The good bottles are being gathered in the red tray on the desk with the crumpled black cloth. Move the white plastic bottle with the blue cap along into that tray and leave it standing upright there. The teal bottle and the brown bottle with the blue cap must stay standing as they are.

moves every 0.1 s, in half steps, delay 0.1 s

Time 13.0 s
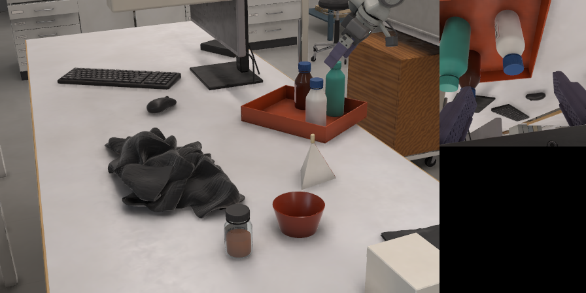C524 R572619638451582530447500415094e638502589

hold
hold
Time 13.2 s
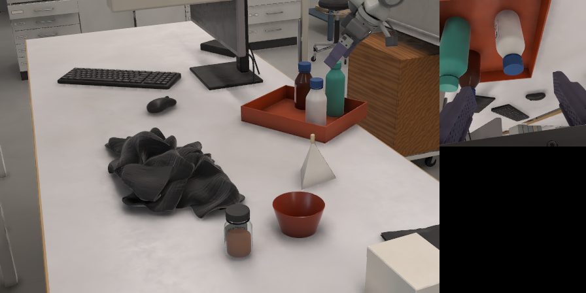C524 R572619638451582530447500415094e638502589

hold
hold
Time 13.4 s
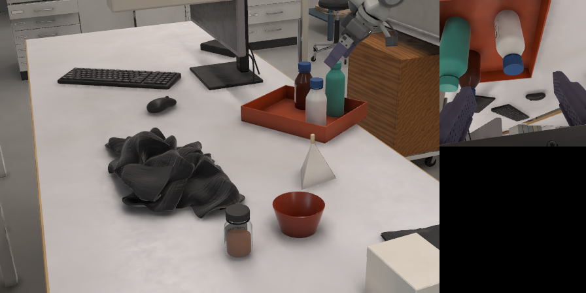C524 R572619638451582530447500415094e638502589

done
